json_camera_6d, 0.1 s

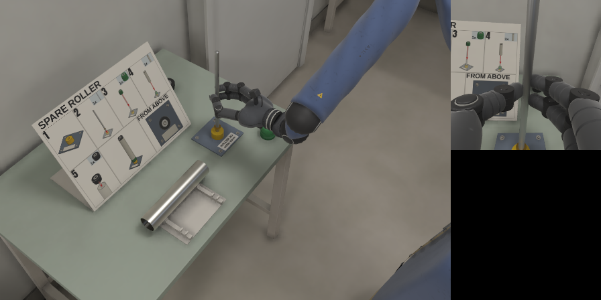R -19 -156 1403, -76 -39 51, 63 -59 49, 5, tips 0 -14 176, 15 13 178, -15 14 178. Base. Camera 1170, 0 -63 -77
{"arm": {"position": [-0.019, -0.156, 1.403], "rotation": [-0.113, -0.704, -0.701, 0.635, -0.594, 0.494], "gripper": 0.005, "thumb": [0.000, -0.014, 0.176], "index": [0.015, 0.013, 0.178], "middle": [-0.015, 0.014, 0.178]}, "base": [0.000, 0.000, 0.000]}

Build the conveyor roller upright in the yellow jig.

{"arm": {"position": [-0.019, -0.153, 1.406], "rotation": [-0.113, -0.704, -0.701, 0.635, -0.594, 0.494], "gripper": 0.000, "thumb": [0.000, 0.014, 0.161], "index": [0.015, -0.010, 0.167], "middle": [-0.015, -0.009, 0.167]}, "base": [0.000, 0.000, 0.000]}
